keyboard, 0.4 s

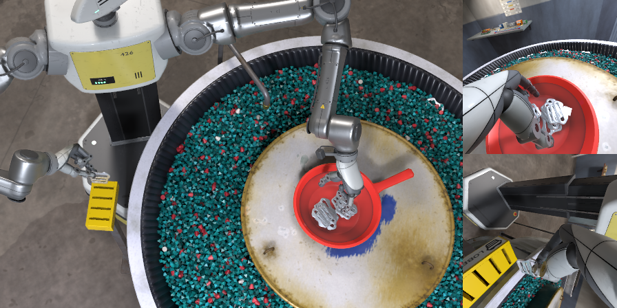R -336 1689 606, 73 63 -25, 4 32 95, 0, tips 17 44 134, 18 58 135, 7 49 68, -11 47 60. L 376 1628 518, -30 94 -17, -64 -6 76, 56, tips 10 -1 134, 16 -101 135, 7 -47 80, -11 -44 71. Base. Camera 1885, 5 93 37, 100 -5 0

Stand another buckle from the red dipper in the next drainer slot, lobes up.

R> f27 i1 L> d23 f4 w2 k2 e2 l2
